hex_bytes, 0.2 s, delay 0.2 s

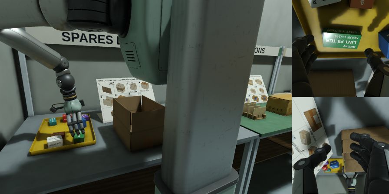R 79 152 990, -17 98 -7, 44 1 -90, 40, tips 0 -29 145, 23 28 147, 0 28 147, -23 28 147. L -327 355 732, 15 99 6, -32 -1 95, 105, tips 0 62 145, 23 -60 147, 0 -60 147, -23 -60 147. Base. Camera 1247, 1 25 97, 100 -3 0

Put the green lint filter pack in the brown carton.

800800800800800800AEE8008008008008008008008008008008008008267FB8C08008008002D88007DA802800811801800811801800811801800800800
